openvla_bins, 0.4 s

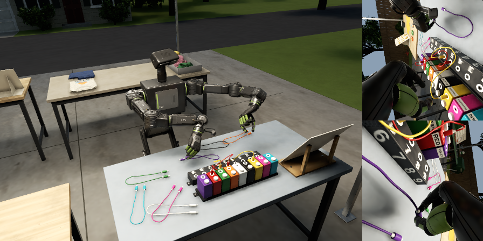R 42 209 1412, -53 77 36, 11 48 -87, 2, tips 15 33 124, 16 57 125, 7 45 65, -10 42 58, -22 41 52. L 378 52 1350, 16 95 -28, 98 -12 15, 13, tips 16 -27 124, 15 -67 125, 6 -43 74, -10 -40 66, -21 -39 59. Base. Camera 935, -4 -87 -49

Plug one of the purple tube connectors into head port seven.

143 122 121 132 169 88 0 128 128 128 128 128 128 128 128 128 128 128 128 128 128 128 128 128 128 128 128 128 33 128 128 128 128 128 128 128 128 128 128 128 128 128 128 128 128 128 128
